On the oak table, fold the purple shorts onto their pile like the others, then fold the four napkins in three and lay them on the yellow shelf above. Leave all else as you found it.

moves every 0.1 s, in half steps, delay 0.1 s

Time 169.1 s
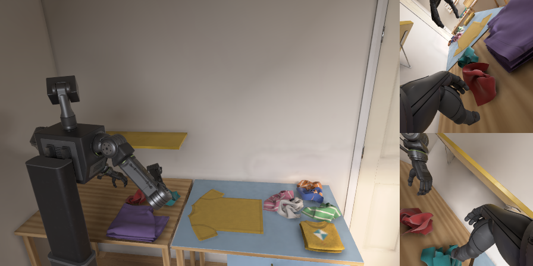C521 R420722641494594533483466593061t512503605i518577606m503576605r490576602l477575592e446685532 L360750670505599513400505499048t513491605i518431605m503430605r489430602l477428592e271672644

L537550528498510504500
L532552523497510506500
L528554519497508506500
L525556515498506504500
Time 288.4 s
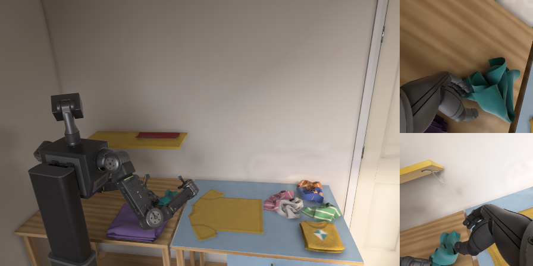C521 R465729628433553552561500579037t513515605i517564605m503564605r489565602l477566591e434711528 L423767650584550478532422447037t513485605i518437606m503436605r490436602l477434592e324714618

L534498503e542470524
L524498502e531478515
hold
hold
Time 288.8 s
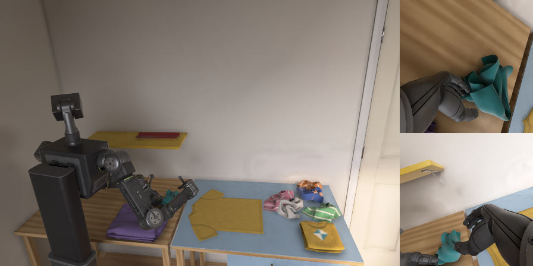C521 R465729628433553552561500579037t513515605i517564605m503564605r489565602l477566591e434711528 L429767650584550478532422447037t513485605i518437606m503436605r490436602l477434592e330709622

hold
L498496502490496503500e509488511
L500494504481492506500e516480520
L499492506477492506500
L501492506481492506500e520474520
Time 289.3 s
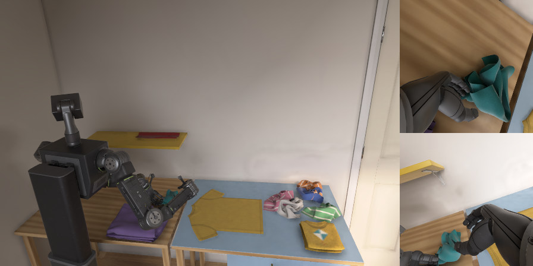C521 R465729628433553552561500579037t513515605i517564605m503564605r489565602l477566591e434711527 L429767651583550477535420451037t513485605i518437606m503436605r490436602l477434592e332707624

L512494503488496503500e529470515
L522496498e539466510
L520498498e534474503
hold
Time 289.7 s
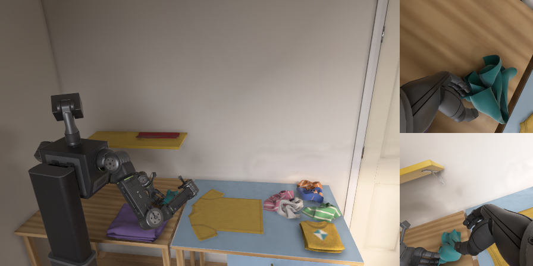C521 R465729628433553552561500579037t513515605i517564605m503564605r489565602l477566591e434711527 L431766651583550475538417460037t513485605i518437606m503436605r490436602l477434592e336703626

hold
hold
hold
R492502501501498494500 L494480499e488498515
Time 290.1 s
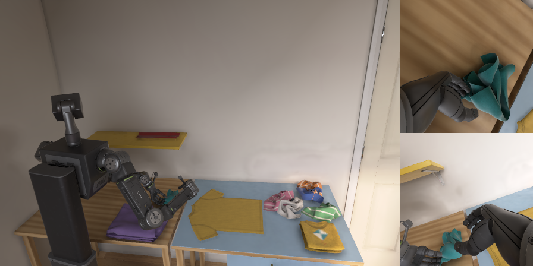C521 R465729628433553552561500579037t513515605i517564605m503564605r489565602l477566591e434711527 L433766651583550475538417460037t513485605i518437606m503436605r490436602l477434592e338701627

R485508505501498486500 L488462501502500500500e473498527
R475516510502496476500 L476452502510504499500e453506531
R469520513505494468500 L464450502518508498500e439514530
R464524515506494464500 L453454503526514497500
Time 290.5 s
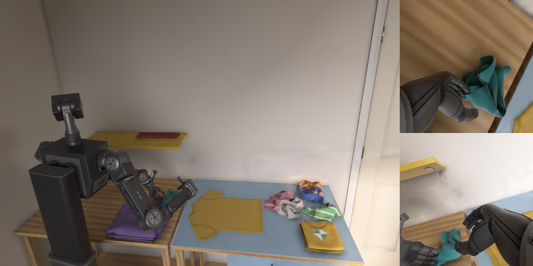C521 R463731629436557552560495580037t513515605i517564605m503564605r489565602l477566591e433712527 L431761652583551476538418458037t513485605i518437606m503436605r490436602l477434592e334701630

R464524515504494462500 L445460505533518495500
R464526515504494462500 L439466504535518493500
R464524515504494462500 L437470504537520494500
R462526516506494462500 L435474504537520494500
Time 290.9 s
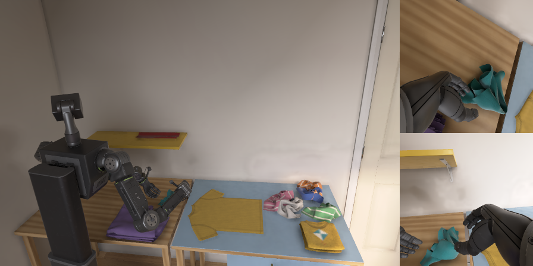C521 R458736631448569551554480582037t513515605i517564605m503564605r489565602l477566591e429714527 L423754653582553478532426440037t513485605i518437606m503436605r490436602l477434592e320704635

R462526516506494462500 L435476506537520496500
R464526515504494462500 L437478506537518494500e426498517
R464526515504494462500 L441478504537518494500
R464526515504494464500 L445476505537518494500
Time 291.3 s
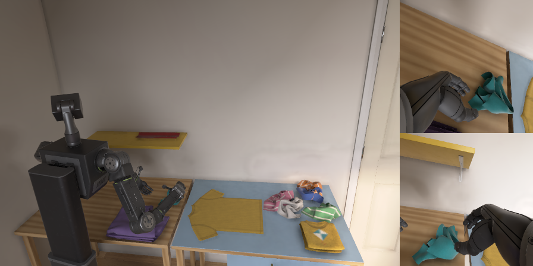C521 R452741634464577552545466583037t513515605i517564605m503564605r489565602l477566591e424716527 L412750654581555481522441422037t513485605i518437606m503436605r490436602l477434592e306705638

R464526517504492464500 L449476505535520495500
R462526514504492462500 L449476507537520496500
R462528514506494462500 L451478507537518494500
R462528514506494462500 L451480507537518494500
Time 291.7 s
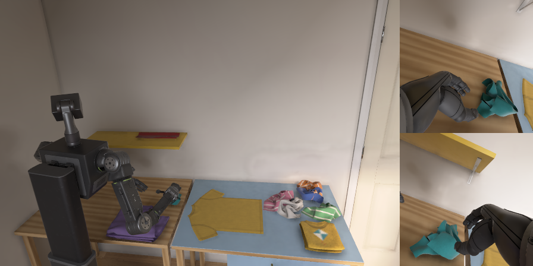C521 R446746637479583552532455583037t513515605i517564605m503564605r489565602l477566591e420717527 L403746655581557484511460409037t513485605i518437606m503436605r490436602l477434592e295704639

R464526515506494464500 L453480505535518493500
R471522511503494468500 L461484504531516495500e454488501
R477518508502496476500 L472488503522512496500
R485510505501498486500 L484494502514506497500
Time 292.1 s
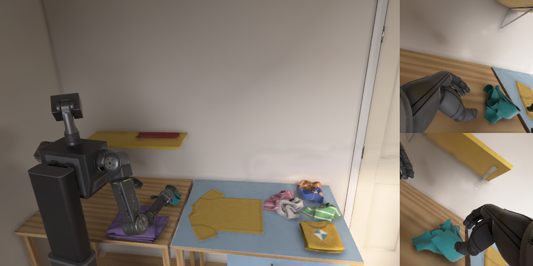C521 R441751640496584555519447583037t513515605i517564605m503564605r489565602l477566591e416719527 L395742656581557488500480402037t512485605i518437606m503436605r490436602l477434592e284703639

hold
hold
L498498498
hold
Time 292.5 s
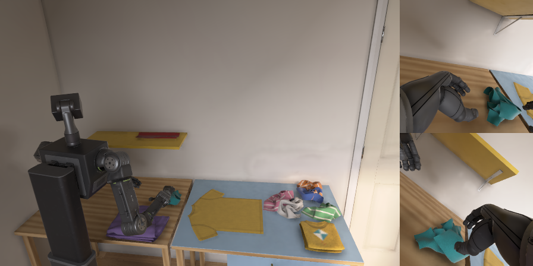C521 R439753641501583555515445583037t513515605i517564605m503564605r489565602l477566591e414719528 L393742657581557489497486401037t512485605i518437606m503436605r490436602l477434592e282702639

hold
hold
R500500498
R502500498
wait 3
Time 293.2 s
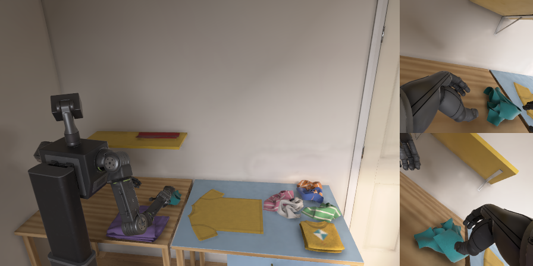C521 R440753641501583555514445583037t513515605i517564605m503564605r489565602l477566591e415719528 L392742657581557489497486401037t513485605i518437606m503436605r490436602l477434592e282702639

R494500501498504500500t500503500i500498500m500497500r500497500l500496500
R489502505496510498500t500505500i500496500m500495500r500495500l500495500
R485506511494516497500t500505500i500496500m500495500r500495500
R484512515492522497500t500502500i500499500m500499500e411520541
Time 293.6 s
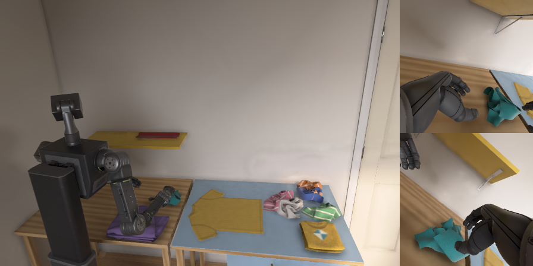C521 R440753641501584554515446583034t513516605i517563605m503563605r489563602l477564591e411720529 L393742657581557489497486401037t513485605i518437606m503436605r490436602l477434592e282702639

R484520517490526497500t500506499i500497500m500499500e411516547
R486526517488526497500t500501500i501500500e415510550
R488532517488526495500t500506499i500497500m500497500e418506554
R490536517490526495500t500498500i500499500m500499500e428502555
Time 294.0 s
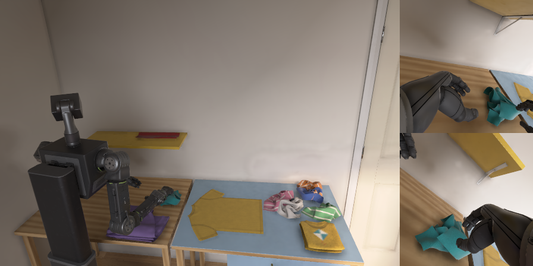C521 R437757644511587549527450583025t513522604i518559605m503559605r489559602l477561591e396723536 L392742657581557489497486401037t513485605i518437606m503436605r490436602l477434592e282702639

R492544517492520497500e451502547
R494548518494514497500m500501500e476502538
R499548514e502504524
R501542510e517504514
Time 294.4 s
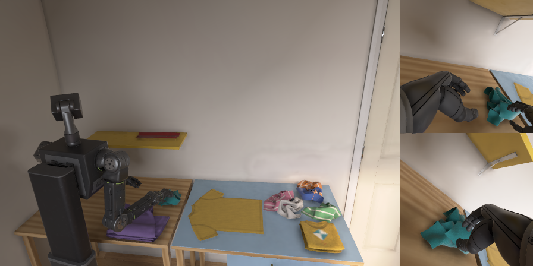C521 R436764647518589542537454581025t513520604i518558605m503558605r489559602l477561591e387724544 L392742657581557489497486401037t513485605i518437606m503436605r490436602l477434592e282702639

R502528504e515502508
Re510500503
hold
hold
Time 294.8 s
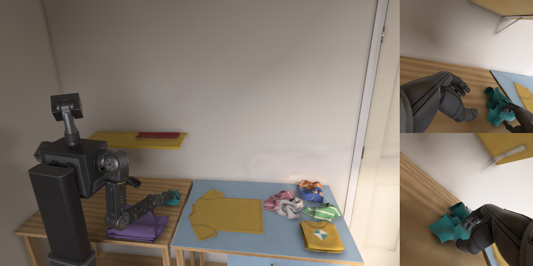C521 R436770649519589542537454581026t513520604i518558605m503559605r489559602l477561591e389724546 L392742657581557489497486401037t513485605i518437606m503436605r490436602l477434592e282702639

hold
Rt500504500i500496500m500495500r500495500l500495500
hold
Rt500504500i500496500m500495500r500494500l500495500
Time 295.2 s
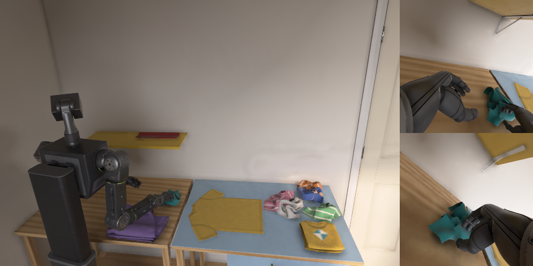C521 R436770649519589542537454581024t513521604i518557605m503558605r489558602l477560591e389724546 L392742657581557489497486401037t513485605i518437606m503436605r490436602l477434592e282702639

Rt500503500i500496500m500495500r500494500l500495500
Rt500503500i500496500m500495500r500494500l500495500
Rt500503500i500496500m500495500r500494500l500495500
Rt500504500i500496500m500495500r500494500l501495500
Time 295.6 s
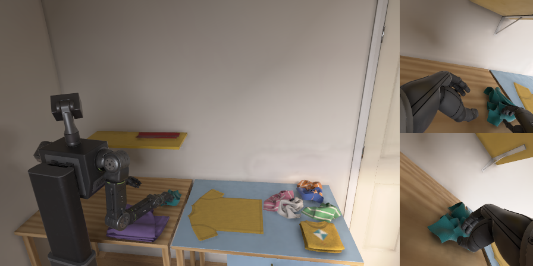C521 R436770649519589542537454581012t513526604i518551605m503550605r489549602l476552591e389724546 L392742657581557489497486401037t513485605i518437606m503436605r490436602l477434592e282702639

Rt500504500i500496500m500494500r500494500l501495500
Rt500504500i500495500m500494500r500494500l500495500
Rt500504500i500495500m500494499r500494500l500495500
Rt500504500i500495500m500494499l500495500
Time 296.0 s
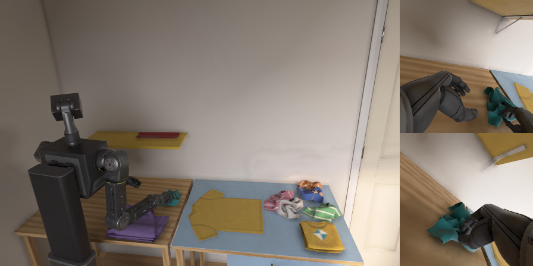C521 R436770649519589542537454581002t513530604i518546605m503543606r489542603l477546592e389724546 L392742657581557489497486401037t513485605i518437606m503436605r490436602l477434592e282702639

Rt500505500i500495499l500495500
Rt500506500i500494499l500496500
Rt500504499i500496499m500498499
Rt500510497i499494498m500495498
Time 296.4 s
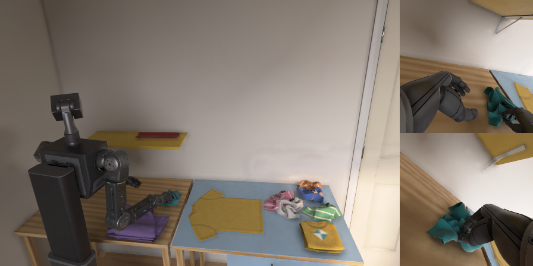C521 R436770649519589542537454581000t513530606i518544606m503541606r489539603l476541592e389724546 L392742657581557489497486401037t513485605i518437606m503436605r490436602l477434592e282702639

Rt501516494i499491496m501493497
Rt501520493i499489496m501492497
hold
hold
Rt501521492i497490496
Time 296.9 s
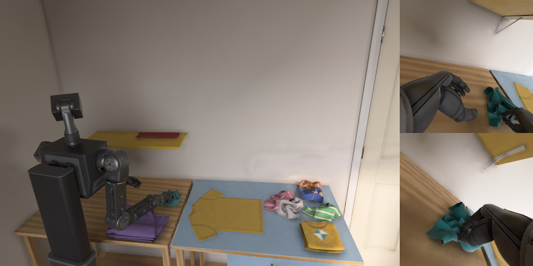C521 R436770649519589542537454581000t513530606i520542605m502541607r489539603l477540592e389724546 L392742657581557489497486401037t513485605i518437606m503436605r490436602l477434592e282702639

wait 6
R500498498 L500496498
R500488498e500488502 L500488498e502488502
R500470498e500472502 L500470498e502470502
R500452498e500456502 L500452498e500454502
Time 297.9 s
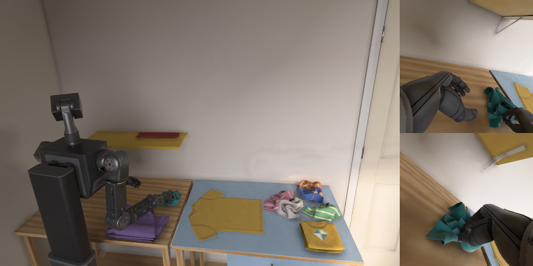C521 R436769649519589541537454581000t512530606i518541605m502541607r489539603l477540592e389724546 L392741657581557489497486401037t512485605i518437606m503436605r490436602l477434592e282702639

R498440498e498448500 L498440498e500446502
R498436498e498448500 L498438498e500444502
R498442498e500448500 L500442498e500446502
R500446498e502450502 L500446498e500448502
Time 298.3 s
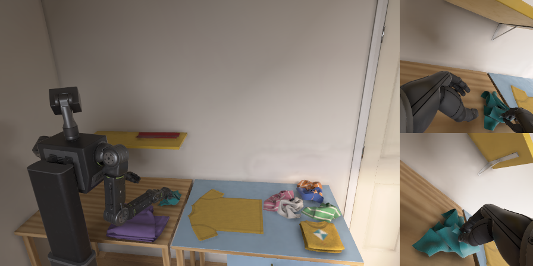C521 R436760649519589542537454581000t512530606i518541605m502541607r489539603l477540592e389715546 L392732657581557489497486401037t513485605i518437606m503436605r490436602l477434592e282693639

R500450498e502450502 L500450498e500450500
R500458498e504450504 L500458498e500452498
Re504464504 Le502466496
R500490498
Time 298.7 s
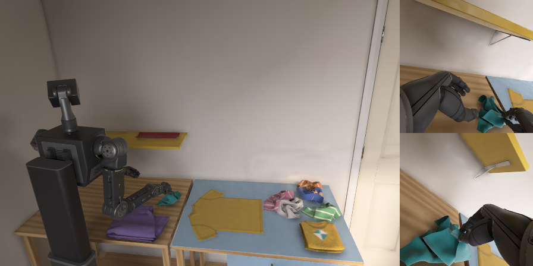C521 R436751649519589541537454581000t512530606i518541605m502541607r489539603l477540592e389706546 L392723657581557489497486401037t513485605i518437606m503436605r490436602l477434592e282684639

hold
hold
hold
hold
L498498498500502502500
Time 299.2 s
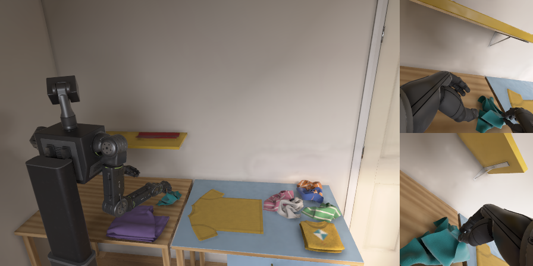C521 R436750649519589542537454581000t512530606i518541605m502541607r489539603l477540592e389704546 L393722657581557489497486401037t513485605i518437606m503436605r490436602l477434592e282682639

L498500496498502504500e499508492
L500502496493504505500e498518480
L499506494489506507500e497528468
L495510491485508509500e496534457
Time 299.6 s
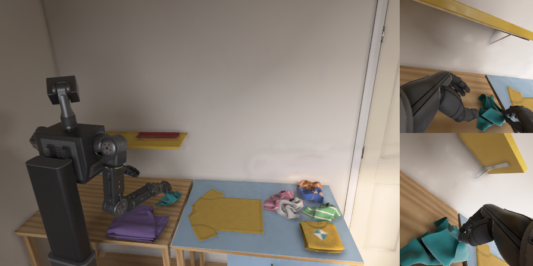C521 R436750649519589542537454581000t512530606i518541605m502541607r489539603l477540592e389704546 L392722657580559487496483401037t513485605i518437606m503436605r490436602l477434592e282683638

L489512489481512508500e495540445
L483510488477516506500e493546433
L473508491476520500500e488548420
L458506494479522492500e485546408
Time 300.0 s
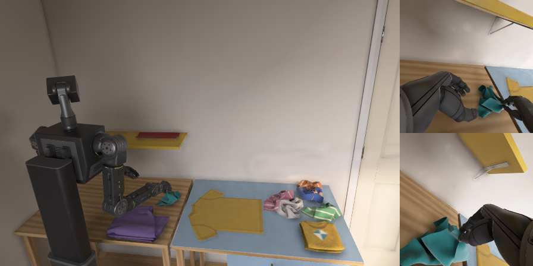C521 R436750649519589542537454581000t512530606i518541605m502541607r489539603l477540592e389704546 L390724655575560473489471405037t513485605i518437606m503436605r490436602l477434592e281690629

L442504500484520482500e480542400
L423504506488518475500e477536391
L404504515497512470500e473528389
L385504521507504469500e473520387
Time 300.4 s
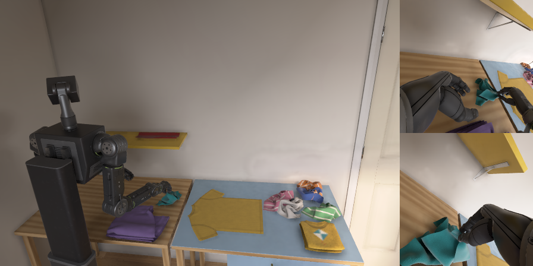C521 R436750649519589542537454581000t512530606i518541605m502541607r489539603l477540592e389704546 L380725655577548458474463411037t513485605i518437606m503436605r490436602l477434592e278697612

L371506523515496469500e473510389
L361506522523488474500e474502395
R500498498500502500500 L359508520526484478500e475496405
L368506515528482485500e478492417
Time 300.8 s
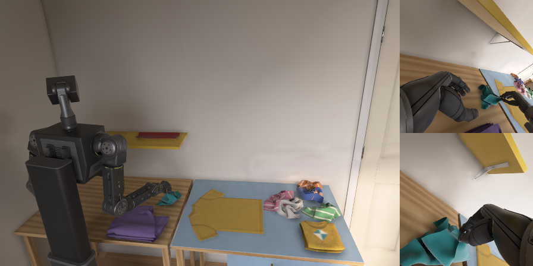C521 R436750649519589542537454581000t512530606i518541605m502541607r489539603l477540592e389704546 L357726659586538464472477407037t513485605i518437606m503436605r490436602l477434592e273700593

L384506511525482490500e482490434
L409504505520484496500e487490450
L441502502514490499500e493494467
L470500499
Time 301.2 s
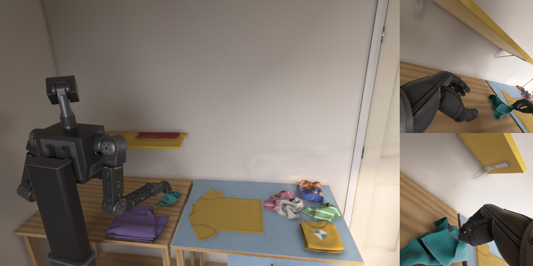C521 R436750649519589541538454580000t512530606i518541605m502541607r489539603l477540592e388704547 L337727662591537479481492402037t513485605i518437606m503436605r490436602l477434592e269698580

hold
hold
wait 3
L502498498
L504498496
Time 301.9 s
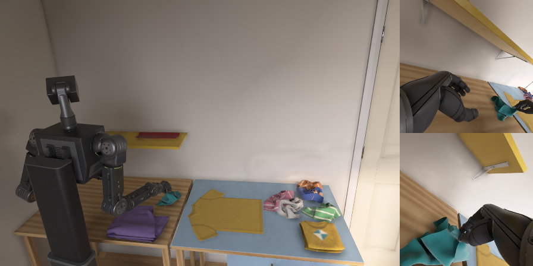C521 R436750649519589541538454580000t512530606i518541605m502541607r489539603l477540592e388704547 L335727662591538481482493402037t513485605i518437606m503436605r490436602l477434592e269698578

hold
hold
L500500498
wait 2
R498484498502496498500e517500486
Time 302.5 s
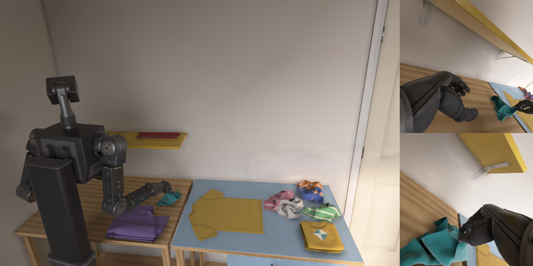C521 R436750649519589541538454580000t512530606i518541605m502541607r489539603l477540592e388704547 L335727662591538481482493402037t513485605i518437606m503436605r490436602l477434592e269698578

R494466497506492499500e533500469
R486438497512484497500e545498452
R480416496517478496500e552496445
R474402497521474494500e558492445
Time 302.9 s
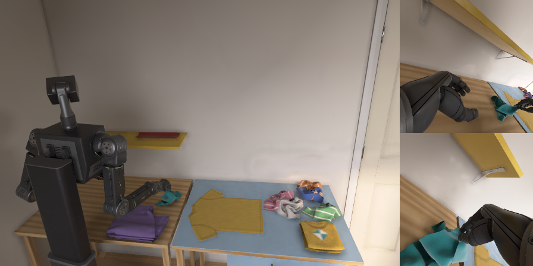C521 R436746649519588544535452581000t512530606i518541605m502541607r489539603l477540592e393704542 L335727662591538481482493402037t513485605i518437606m503436605r490436602l477434592e269698578

R470398499521474494500e563490448
R466398501523474494500e567488454
R464400500523472494500e568486463
R462402502520472498500
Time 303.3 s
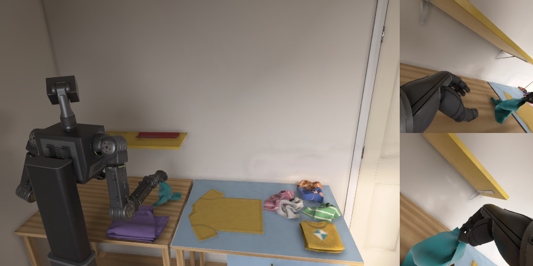C521 R430727649515581557520441578000t512530606i518541605m502541607r489539603l477540592e403702534 L335727662591538481482493402037t513485605i518437606m503436605r490436602l477434592e269698578

R460404502518472500500
R455404504518472500500
R451404505518472500500
R449406507518472500500
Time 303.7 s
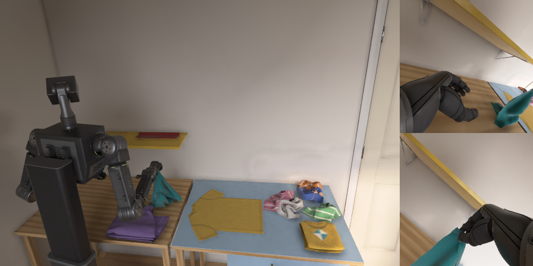C521 R424712650507574566508433574000t512530606i518541605m502541607r489539603l477540592e413700530 L335727662591538481482493402037t513485605i518437606m503436605r490436602l477434592e269698578

R447406509518472502500
R447408509518472502500
R445408509518470502500
R447406509516470502500
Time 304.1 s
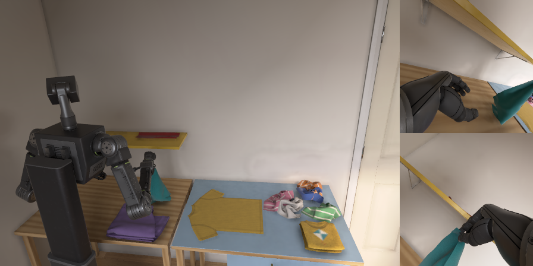C521 R415695652495567574496426567000t512530606i518541605m502541607r489539603l477540592e423698531 L335727662591538481482493402037t513485605i518437606m503436605r490436602l477434592e269698578

R447406509512468501500
R447406509510466501500
R449408509508464503500
R455420508506468503500
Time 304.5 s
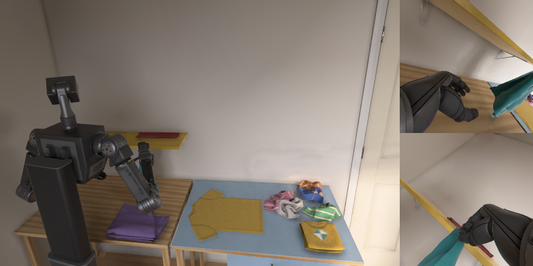C521 R403677654479560577484420558000t512530606i518541605m502541607r489539603l477540592e435694539 L335727662591538481482493402037t513485605i518437606m503436605r490436602l477434592e269698578

R463436504504474502500
R476458502504484500500
hold
hold
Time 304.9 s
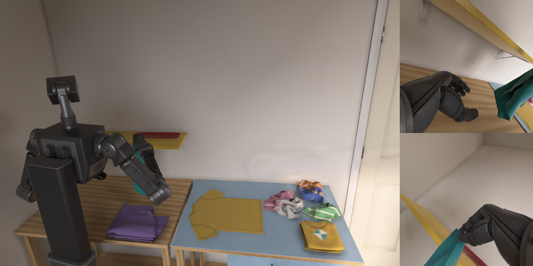C521 R396665655466558574476419553000t512530606i518541605m502541607r489539603l477540592e445689548 L335727662591538481482493402037t513485605i518437606m503436605r490436602l477434592e269698578

hold
hold
hold
hold
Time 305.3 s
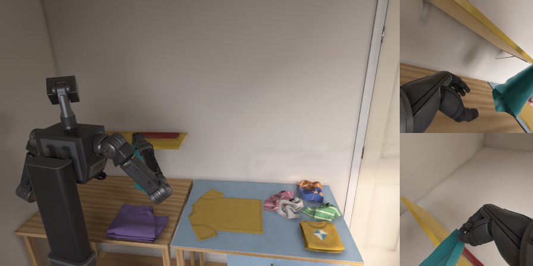C521 R396664655465558574475418552000t512530606i518541605m502541607r489539603l477540592e445689549 L335727662591538481482493402037t513485605i518437606m503436605r490436602l477434592e269698578

hold
hold
hold
hold
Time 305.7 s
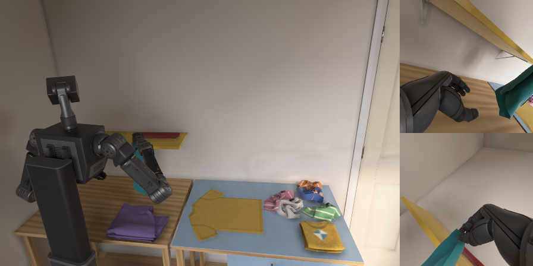C521 R396664655465558574475418552000t512530606i518541605m502541607r489539603l477540592e445689549 L335727662591538481482493402037t513485605i518437606m503436605r490436602l477434592e269698578

hold
hold
hold
hold
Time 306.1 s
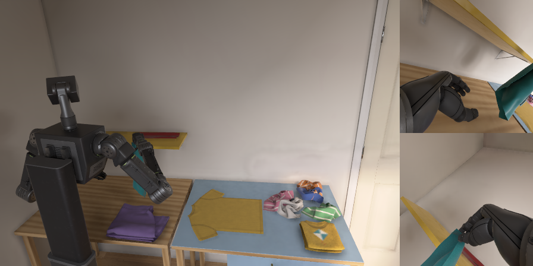C521 R396664655465558574475418552000t512530606i518541605m502541607r489539603l477540592e445688549 L335727662591538481482493402037t513485605i518437606m503436605r490436602l477434592e269698578

hold
hold
hold
hold
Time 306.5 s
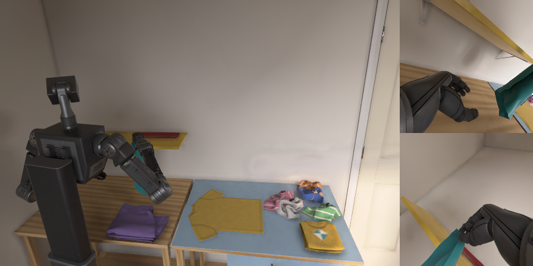C521 R396664655465558574475418552000t512530606i518541605m502541607r489539603l477540592e445689549 L335727662591538481482493402037t513485605i518437606m503436605r490436602l477434592e269698578

hold
hold
hold
hold
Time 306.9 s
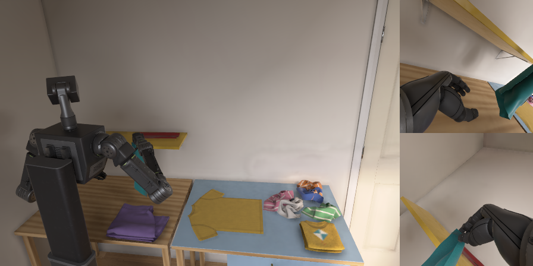C521 R396664655465558574475418552000t512530606i518541605m502541607r489539603l477540592e445689549 L335727662591538481482493402037t513485605i518437606m503436605r490436602l477434592e269698578

hold
hold
hold
hold
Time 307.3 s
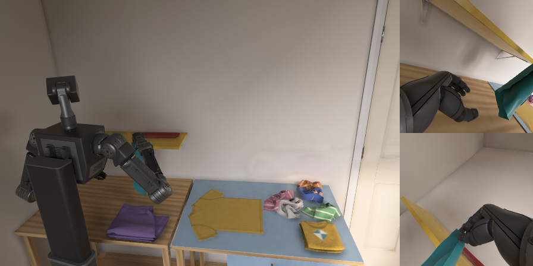C521 R396664655465558574475418552000t512530606i518541605m502541607r489539603l477540592e445689549 L335727662591538481482493402037t513485605i518437606m503436605r490436602l477434592e269698578

hold
hold
hold
hold
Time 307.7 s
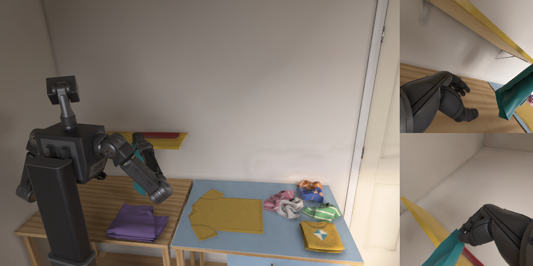C521 R396664655465558574475418552000t512530606i518541605m502541607r489539603l477540592e445689549 L335727662591538481482493402037t513485605i518437606m503436605r490436602l477434592e269698578

hold
L500498498
R494498497500504500500 L508498501500498498500
R490498497500508500500 L518500504
R484498496500514502500 L531502507502498496500
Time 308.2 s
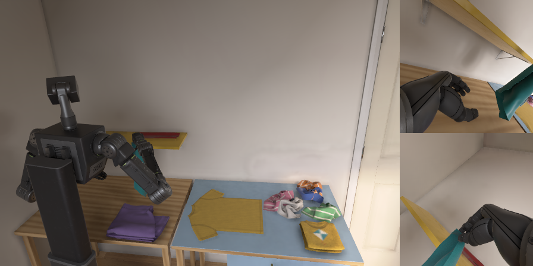C521 R395664655466558574476418552000t512530606i518541605m502541607r489539603l477540592e445689549 L336727662591537481482493402037t513485605i518437606m503436605r490436602l477434592e269698578

R480500496500520500500 L539502510502498496500
R479498494500522500500 L545502512504498496500
R479498494500524500500 L547500515504496496500
R479498494500524500500 L549500515504496496500
